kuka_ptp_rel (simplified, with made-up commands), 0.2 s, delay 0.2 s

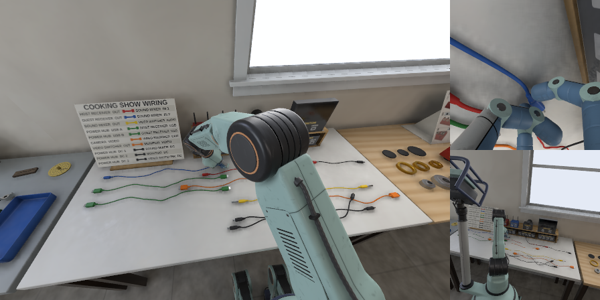R joints -26 35 85 -35 54 110, 537 160 2, 19 -34 -92, 42 -82 39, 25, tips 0 28 102, 14 8 133, -15 8 133. Torso joints 164. Base. Head -8 45. Camera 61 199 596, 70 -10 -71, -14 -99 0

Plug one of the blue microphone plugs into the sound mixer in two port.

PTP_REL {A1 -0.01, A2 -0.25, A3 -0.01, A4 0.10, A5 0.21, A6 -0.17}
